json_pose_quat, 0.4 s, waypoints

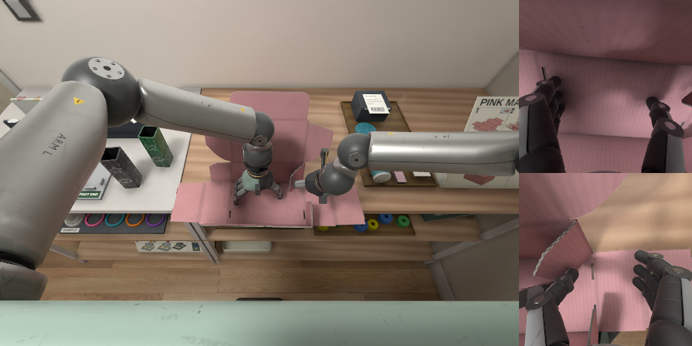R 514 -174 909, 45 0 -89, -2 -100 -1, 83, tips 0 -51 145, 23 50 146, 0 50 147, -23 50 147. L 495 4 878, 0 0 -100, -1 -100 0, 126, tips 0 73 145, 23 -71 146, 0 -72 146, -23 -72 146. Base. Head 0 56. Camera 124 -2 1563, 56 0 -83, 0 -100 0
{"right": {"position": [0.514, -0.174, 0.909], "rotation": [0.004, -0.973, 0.010, -0.230], "gripper": 0.083, "thumb": [0.000, -0.051, 0.145], "index": [0.023, 0.050, 0.146], "middle": [0.000, 0.050, 0.147], "ring": [-0.023, 0.050, 0.147]}, "left": {"position": [0.495, 0.004, 0.878], "rotation": [0.001, -1.000, 0.003, -0.002], "gripper": 0.126, "thumb": [0.000, 0.073, 0.145], "index": [0.023, -0.071, 0.146], "middle": [0.000, -0.072, 0.146], "ring": [-0.023, -0.072, 0.146]}, "base": [0.000, 0.000, 0.000], "head": [0.001, 0.976]}

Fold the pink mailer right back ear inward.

{"right": {"position": [0.534, -0.155, 0.902], "rotation": [0.002, -0.977, 0.008, -0.215], "gripper": 0.086, "thumb": [0.000, -0.054, 0.145], "index": [0.023, 0.051, 0.146]}, "left": {"position": [0.494, 0.006, 0.868], "rotation": [-0.003, -1.000, 0.006, 0.000], "gripper": 0.124, "thumb": [0.000, 0.070, 0.146], "index": [0.023, -0.070, 0.147], "middle": [0.000, -0.070, 0.147], "ring": [-0.023, -0.070, 0.146]}}
